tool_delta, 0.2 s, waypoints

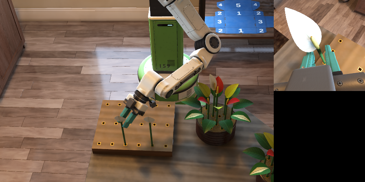R -172 1394 1205, -61 64 -47, -63 -3 78, 27. Base. Camera 2351, -6 71 71, 100 8 0

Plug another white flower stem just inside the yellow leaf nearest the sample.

R500500500500500500473
